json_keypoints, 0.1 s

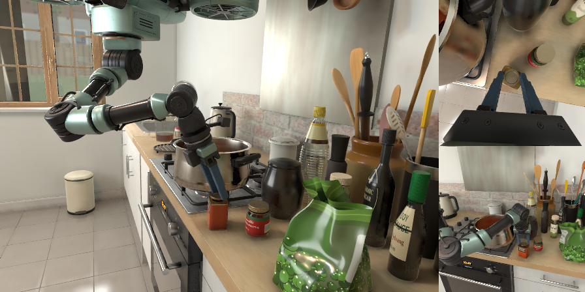R 208 401 92, -32 26 -91, 62 78 0, 36. Camera 827 636 353, -91 -35 -22, -37 93 4
{"arm": {"points": [245.8, 369.9, 201.4, 190.3, 378.6, 91.7, 225.1, 422.7, 92.0]}}

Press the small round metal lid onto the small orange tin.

{"arm": {"points": [245.5, 369.9, 196.4, 193.1, 382.5, 86.8, 221.9, 418.8, 87.0]}}
